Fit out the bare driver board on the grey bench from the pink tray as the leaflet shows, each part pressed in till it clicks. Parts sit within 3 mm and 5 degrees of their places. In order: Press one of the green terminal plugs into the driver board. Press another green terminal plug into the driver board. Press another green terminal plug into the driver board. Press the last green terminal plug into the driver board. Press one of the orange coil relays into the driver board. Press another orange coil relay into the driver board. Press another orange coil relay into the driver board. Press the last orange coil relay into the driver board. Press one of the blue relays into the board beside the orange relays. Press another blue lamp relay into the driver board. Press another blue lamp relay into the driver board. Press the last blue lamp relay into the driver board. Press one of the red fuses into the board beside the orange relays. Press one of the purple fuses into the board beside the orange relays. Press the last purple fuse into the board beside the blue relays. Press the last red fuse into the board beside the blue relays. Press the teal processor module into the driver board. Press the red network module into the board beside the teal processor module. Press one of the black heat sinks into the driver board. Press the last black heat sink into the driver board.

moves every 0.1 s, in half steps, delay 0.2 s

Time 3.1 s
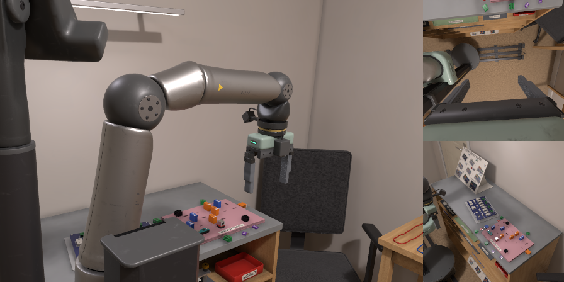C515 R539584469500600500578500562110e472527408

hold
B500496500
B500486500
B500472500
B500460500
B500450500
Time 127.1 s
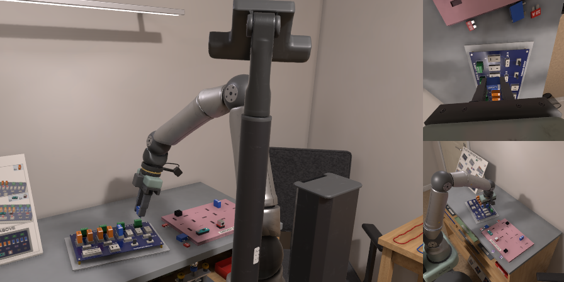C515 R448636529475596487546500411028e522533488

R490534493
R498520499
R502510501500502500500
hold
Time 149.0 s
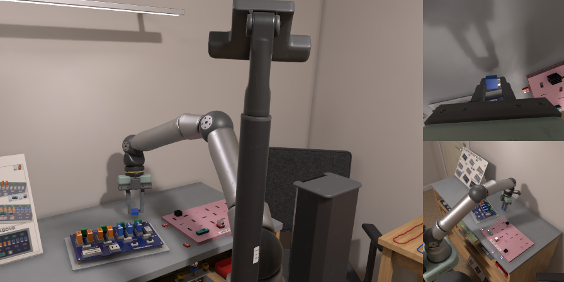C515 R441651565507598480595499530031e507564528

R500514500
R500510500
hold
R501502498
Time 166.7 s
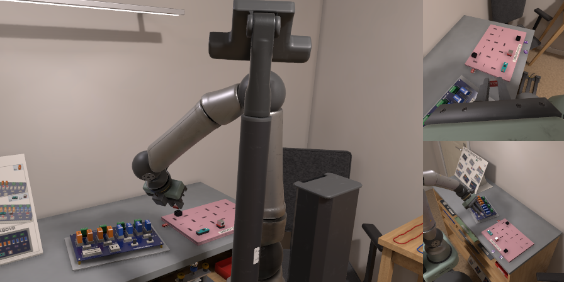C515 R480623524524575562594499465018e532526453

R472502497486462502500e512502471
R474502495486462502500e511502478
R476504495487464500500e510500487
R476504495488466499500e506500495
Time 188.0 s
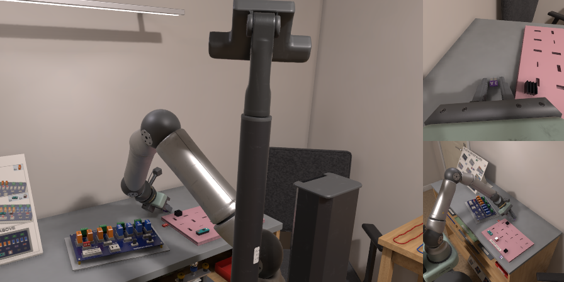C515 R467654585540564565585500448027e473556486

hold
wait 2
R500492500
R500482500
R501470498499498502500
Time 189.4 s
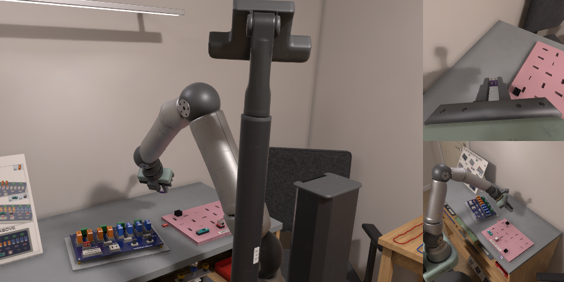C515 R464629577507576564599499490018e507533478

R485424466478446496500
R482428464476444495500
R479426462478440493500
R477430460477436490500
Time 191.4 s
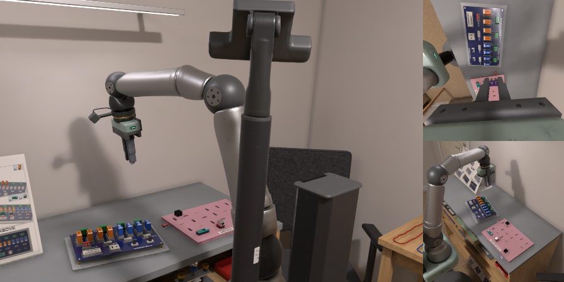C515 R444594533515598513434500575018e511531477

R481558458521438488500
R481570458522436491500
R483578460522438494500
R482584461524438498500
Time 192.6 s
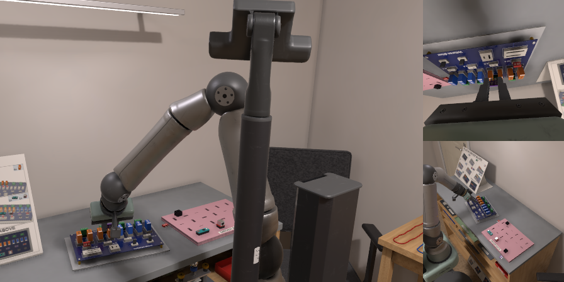C515 R433640510473577557410500457018e511530468

R499510502
R502502501
hold
hold
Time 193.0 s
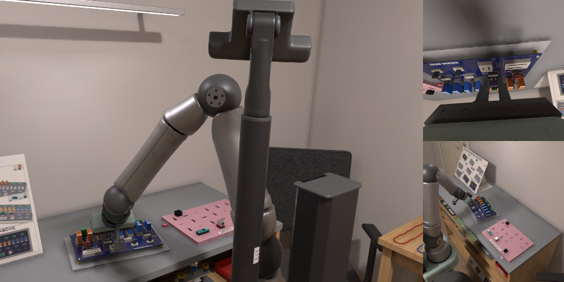C515 R433645509472577557411500455018e508531469

R499500502
hold
R500502500
hold
hold
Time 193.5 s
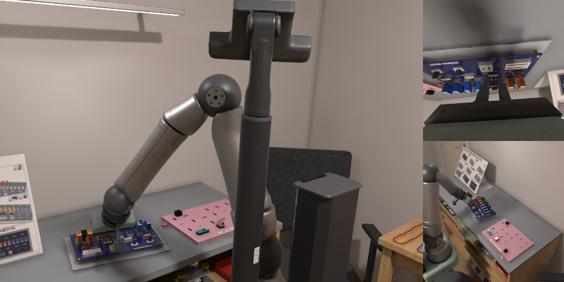C515 R433645509472577557410500455018e508531469

hold
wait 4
R502504501506500502500
R499508502511500506500
R498510499
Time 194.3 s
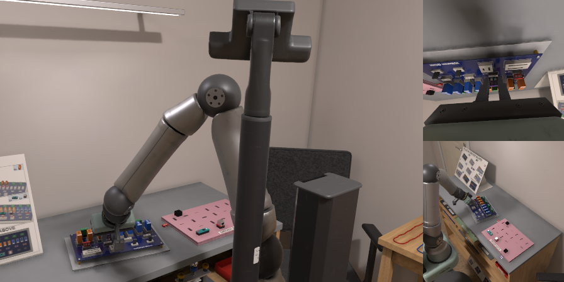C515 R433645509471576558410500455018e507531469

R500508500
R500510503
R500516503500500500500
R499520504
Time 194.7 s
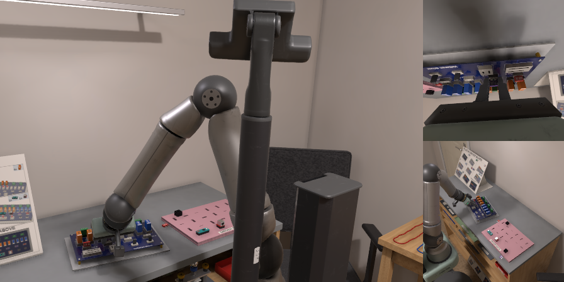C515 R433647509470573561411500455018e505532469

R498524506
hold
hold
R500510503
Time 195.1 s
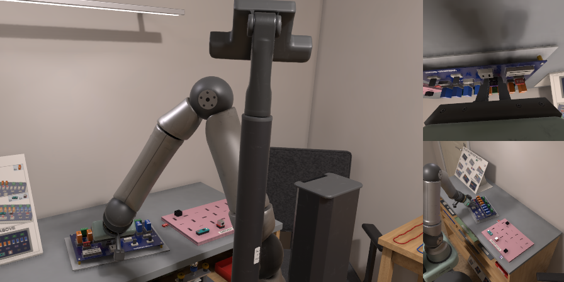C515 R433648509469572562411500455018e503533470

R500504500
R500500500
R501498498
hold
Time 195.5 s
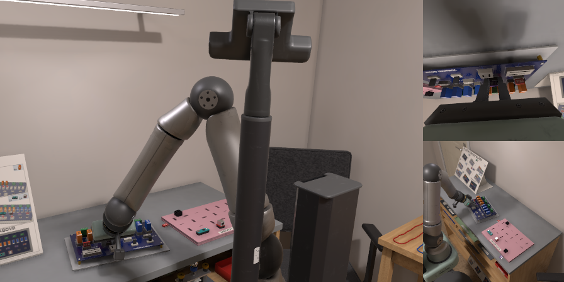C515 R433648510470573561411500455018e504532470

hold
R501498498500500500513
hold
hold
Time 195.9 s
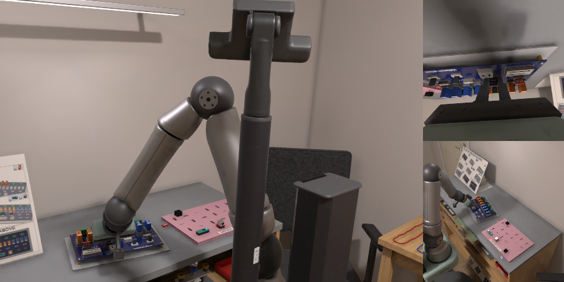C515 R433648509470573561411500455031e504532470

hold
R502492501
R502478501
R509468504498508499500
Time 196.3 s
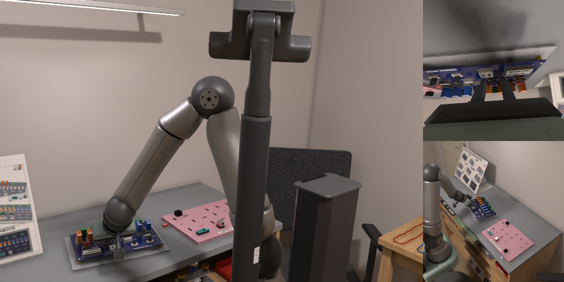C515 R433647509470573561411500455031e505532469

R524466511497518498500
R546476519492532497500
R567490528488548496500
R582498534485558496500
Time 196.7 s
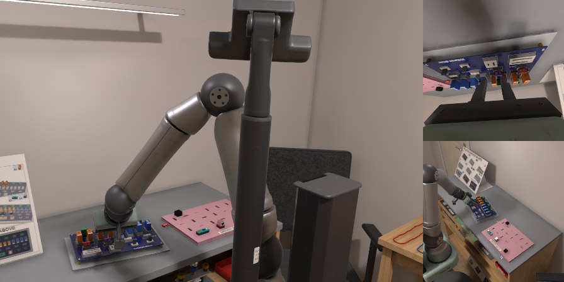C515 R439641512479576562405500468031e511530467

R591500539483564500500
R593500540482566501500
R591500539482566501500
R592500537483566502500
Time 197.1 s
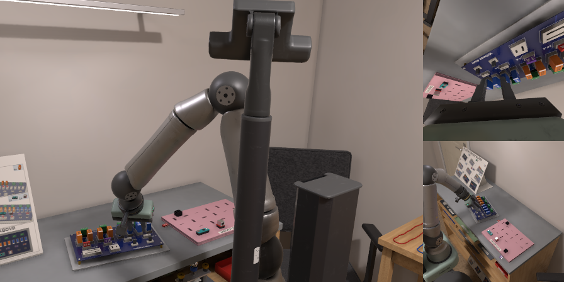C515 R458640520508584554401499516031e516529468

R592500537485566506500
R591500539487564508497
R591500539487564510500
R592500537489566512500
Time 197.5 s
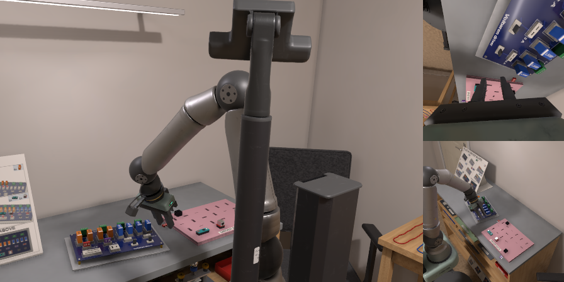C515 R479640528527590534421500562031e520528470

R592500537490566513500
R591500539492564514500
R593500540494564515500
R592500537495564516500
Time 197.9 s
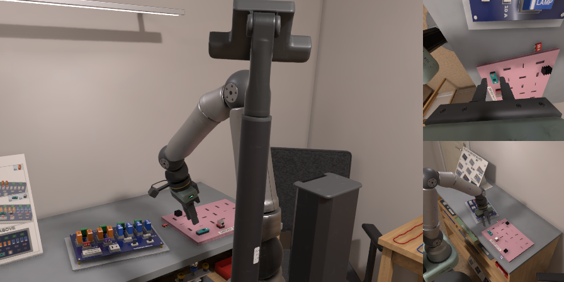C515 R499640537529595512462500592028e524528473

R592500537498566516500
R591500539501566516500
R591500539501564516500
R592500537504564515500
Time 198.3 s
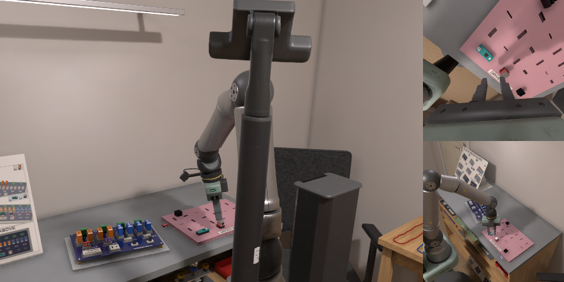C515 R520641545518598498512500599028e528529477

R592500537508564516500
R585504537509560514500
R576512532507554510500
R556526522507540508500
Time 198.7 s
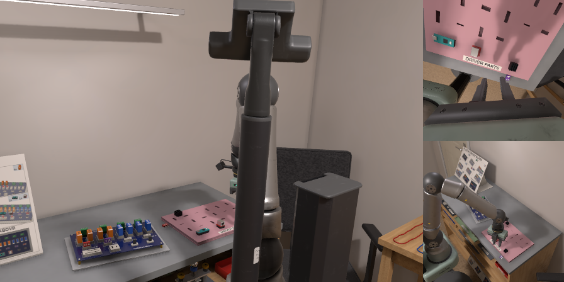C515 R540641554504600497557500582028e532530482

R533540513505522504500
R514542505503510500500
R503530502
R500514500
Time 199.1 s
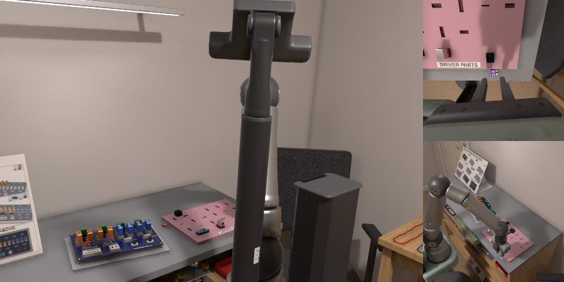C515 R549649557500600499573500568028e533532489

hold
R498502499
hold
hold
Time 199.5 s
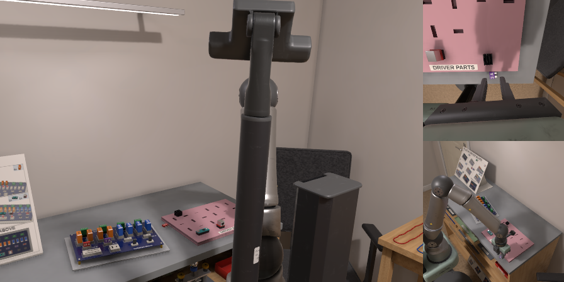C515 R549650557500600500573500568028e533532491

hold
R499508502
R498518503499498502500
R499522502
R502518501
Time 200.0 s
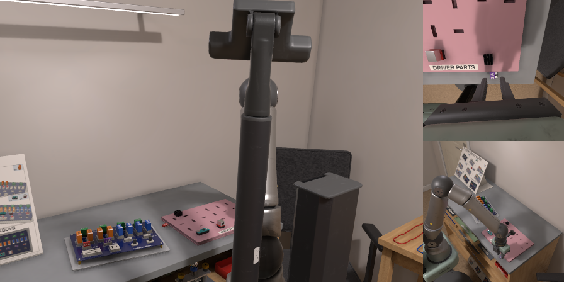C515 R548652557500600500573500568028e533533492

R500514500
R500510500
R500506500
hold
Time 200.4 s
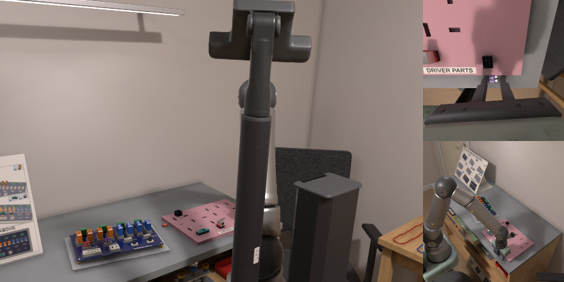C515 R548656557500600499573501569028e533534495

hold
R500500500502500501472
hold
hold
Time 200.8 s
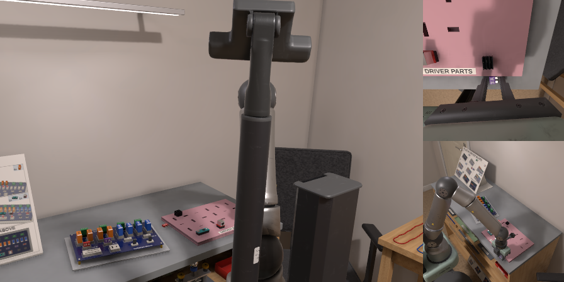C515 R548656557500600499573501569028e533534495

hold
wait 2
R500480500
R500456500
R496436502
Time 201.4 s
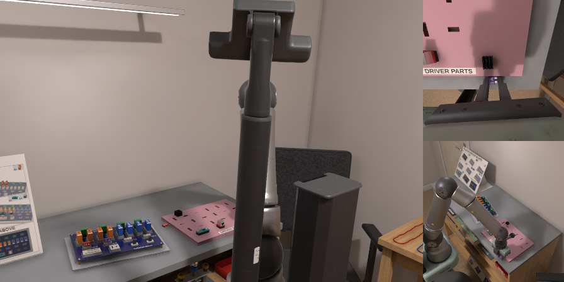C515 R548656557499600500573501569019e533533493

R490426507498504499500
R466430519498512499500
R439448531500520500500
R415474543500528500500
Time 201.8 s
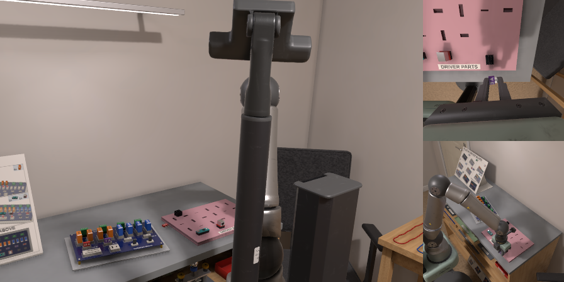C515 R546641559500600500575500567019e533530485

R400494552500532500500
R392500556500534500500
R389500557500536500500
R389502557500536500500
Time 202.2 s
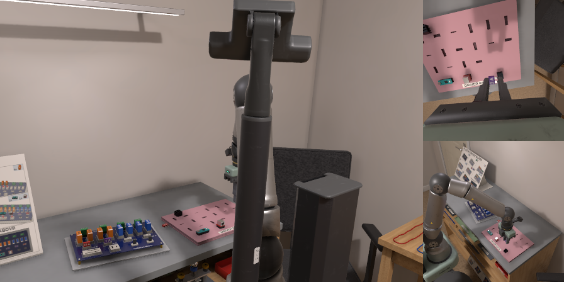C515 R527636569500600500587500549019e525533491

R392506556500536500500
R393518555500536500500
R395536556502534501500
R406562552502530501500
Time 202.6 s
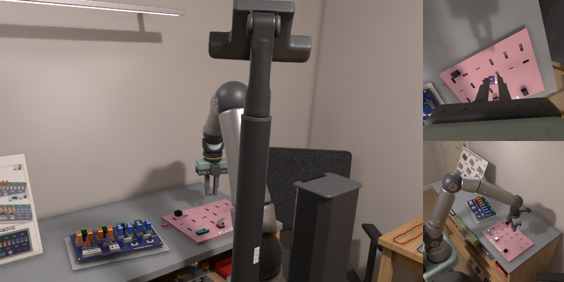C515 R502637582501600499597500522019e513541503

R421576541502526501500
R449562527502518501500
R478538513502508501500
R494524505
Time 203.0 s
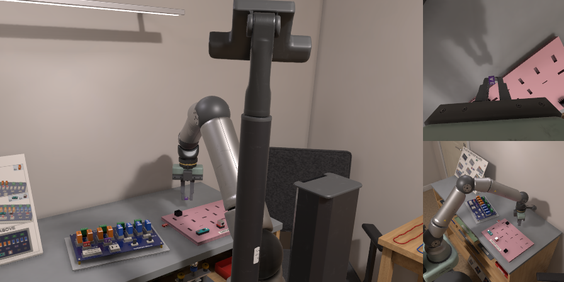C515 R482650592501600499600499501019e502553514

R497522500
R501512498
R503506500
hold
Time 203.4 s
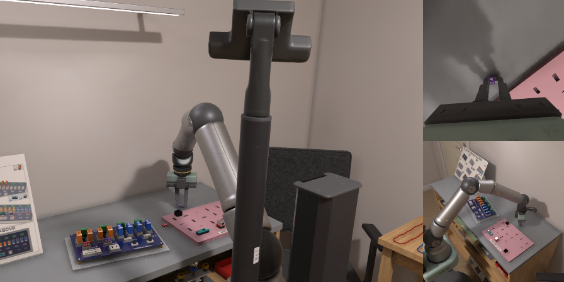C515 R481656593500600499600500499019e501555516

R500502500
hold
hold
R500500500500500500513
hold
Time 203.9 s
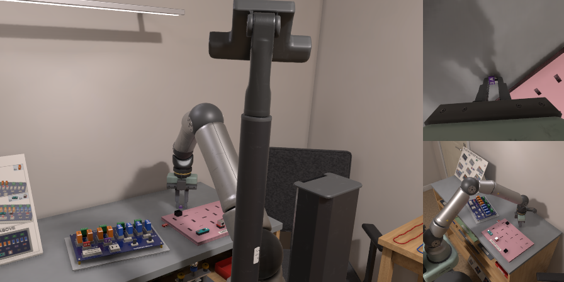C515 R481656593500600500600500499019e501555516

hold
hold
R500490500501504498500
R500472500504508498500
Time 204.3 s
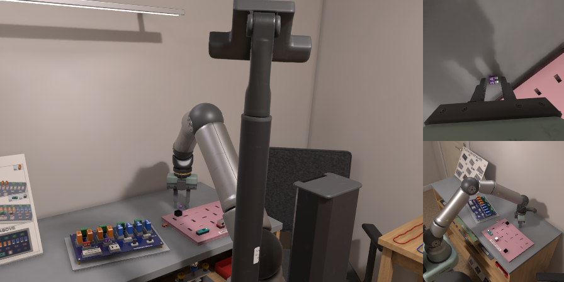C515 R481656593500600500600500499032e501555516

R500458500510518500500
R500454500518532499500
R499464502525544494500
R499484502527554491500
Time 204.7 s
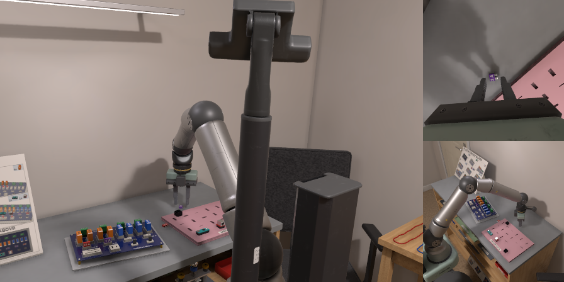C515 R481650593501600505599500488032e500550509

R500498503530558487495
R502502501530558483500
R500502500527560481500
R499500502525560476500
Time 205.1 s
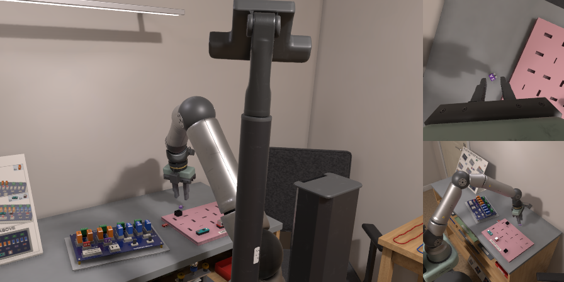C515 R481646593515596523586499448027e489550500

R500500503522560474500
R499500502521560473500
R500500503517558470500
R499502502513558467500
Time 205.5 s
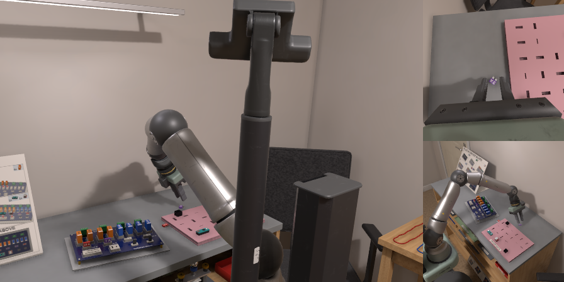C515 R481646594544586527553499415027e471564496

R500504503509556469500
R502506501505550474500
R503506500501536478500
R502512501500520487500
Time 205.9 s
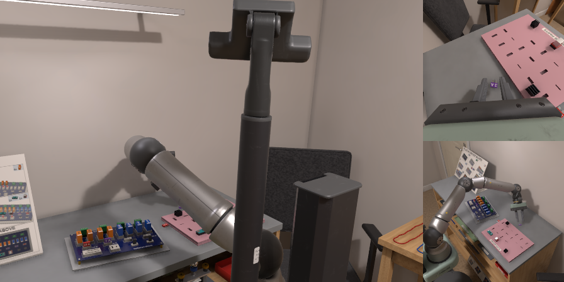C515 R480646594570570509512500401027e462585506

R500512500499510494500
R501508498
hold
hold
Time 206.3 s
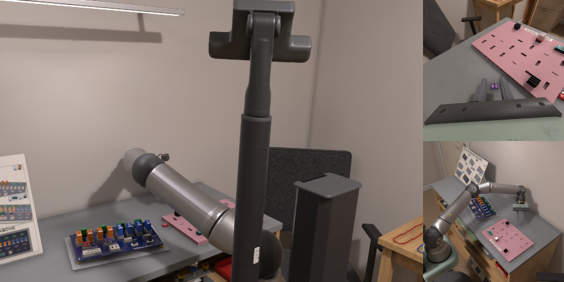C515 R481648594577564498497500400027e463592511

hold
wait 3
R502510501
R503518502502498501500
R502520501
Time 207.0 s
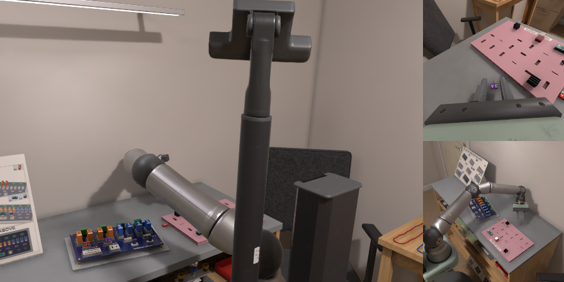C515 R481649594577564498498499400027e462592511

R498518499
R500516500
R502510501
R500506500
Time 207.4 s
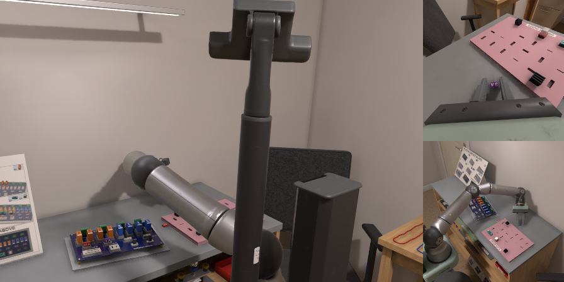C515 R481653594576565499499500400027e462594511

hold
hold
R500500500500500500473
hold
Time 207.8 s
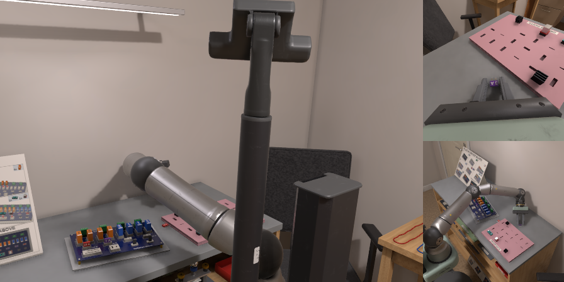C515 R481654594576565499499500400027e462594511

hold
hold
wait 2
Re494508495
Re486522489
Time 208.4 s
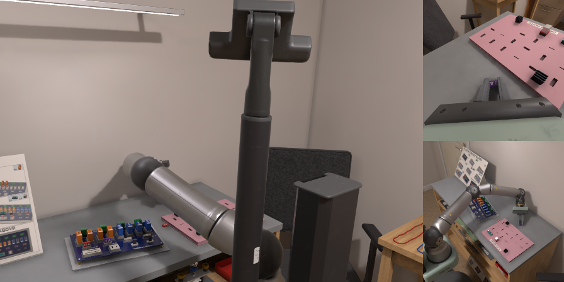C515 R481654594576565499498500400018e462594511

Re480534487
Re478542486
Re481540488
Re484540491
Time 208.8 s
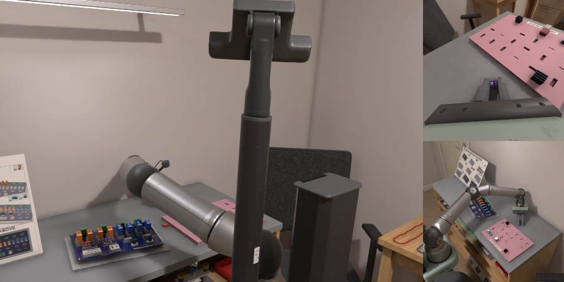C515 R481654594576565499498500400018e458601508

R503500500e486544492
R500496500e490534493
R500482500e498502499
R499462494500502503500e502474497
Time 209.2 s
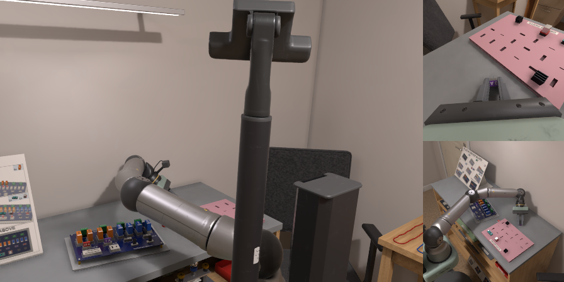C515 R481654594576565499499500400018e455609506

R493440480500508513500e503452490
R482424461502516521500
R471418435503526535500
R463422417507534548500
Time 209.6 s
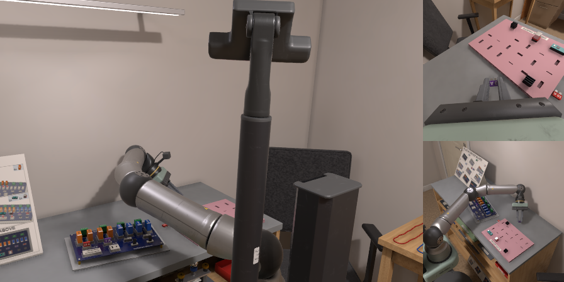C515 R479641589570571495492501400018e455599504

R458438406511538551500
R455462403514540551500
R456482402517540550500e505424391
R458494403523538550500e506436376
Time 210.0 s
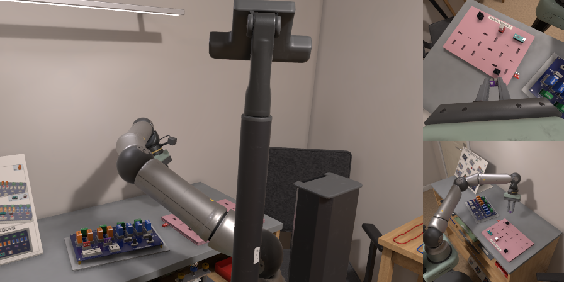C515 R470628569536593488465501406018e457576487

R455500403527538548500e512444361
R455500403531538546500e519456349
R457500405533538543500e523478334
R458500403537540538500e525506324
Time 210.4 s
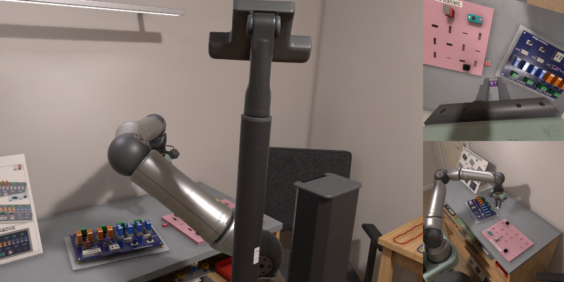C515 R460628548496600503438500421018e460564456

R458502403539540535500e528540311
R458506406541536531500e531576310
R463520417538532526500e532606329
R471540433533526520500
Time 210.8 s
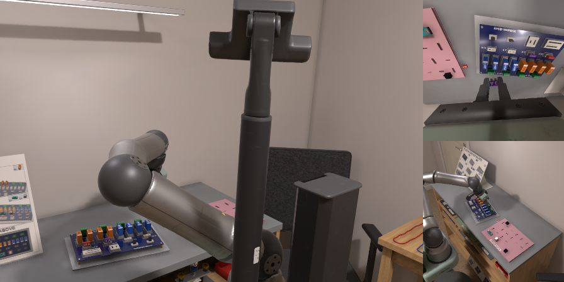C515 R451628527475589537418501443018e466572415

R481564458520516513500
R490574480509508504500
R498556493
R500530497500500500500
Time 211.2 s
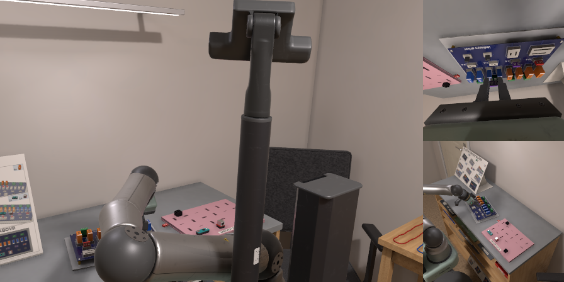C515 R446640517473579555410500456018e470592394

R500512500
R500506500
hold
R500502500
